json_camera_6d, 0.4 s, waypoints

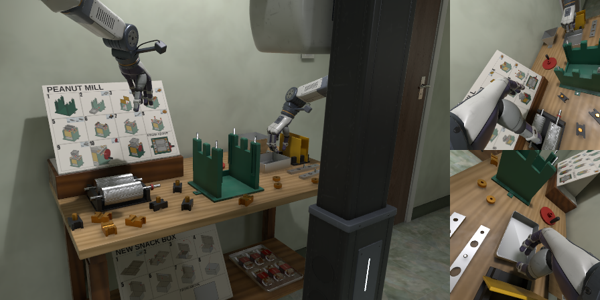R 230 -5 1525, 12 93 34, -90 24 -36, 22, tips 15 28 124, 23 66 125, 6 65 125, -10 40 66, -22 39 60. L -248 -137 1102, -2 96 28, -12 27 -95, 96, tips 15 12 123, 21 -106 124, 4 -106 125, -13 -107 122, -28 -104 102. Base. Camera 1261, 1 -96 -28
{"right": {"position": [0.230, -0.005, 1.525], "rotation": [0.416, 0.270, -0.869, -0.902, 0.244, -0.356], "gripper": 0.022, "thumb": [0.015, 0.028, 0.124], "index": [0.023, 0.066, 0.125], "middle": [0.006, 0.065, 0.125], "ring": [-0.010, 0.040, 0.066], "little": [-0.022, 0.039, 0.060]}, "left": {"position": [-0.248, -0.137, 1.102], "rotation": [0.993, 0.048, -0.106, -0.115, 0.274, -0.955], "gripper": 0.096, "thumb": [0.015, 0.012, 0.123], "index": [0.021, -0.106, 0.124], "middle": [0.004, -0.106, 0.125], "ring": [-0.013, -0.107, 0.122], "little": [-0.028, -0.104, 0.102]}, "base": [0.000, 0.000, 0.000]}

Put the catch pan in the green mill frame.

{"right": {"position": [0.238, -0.009, 1.528], "rotation": [0.594, 0.230, -0.771, -0.794, 0.319, -0.517], "gripper": 0.022, "thumb": [0.015, 0.028, 0.125], "index": [0.023, 0.066, 0.126], "middle": [0.006, 0.065, 0.125], "ring": [-0.010, 0.041, 0.066], "little": [-0.021, 0.039, 0.060]}, "left": {"position": [-0.306, -0.086, 1.019], "rotation": [0.945, 0.107, -0.310, -0.327, 0.260, -0.908], "gripper": 0.096, "thumb": [0.015, 0.012, 0.123], "index": [0.021, -0.106, 0.124], "middle": [0.004, -0.106, 0.125], "ring": [-0.013, -0.107, 0.122], "little": [-0.028, -0.104, 0.102]}, "base": [0.000, 0.000, 0.000]}
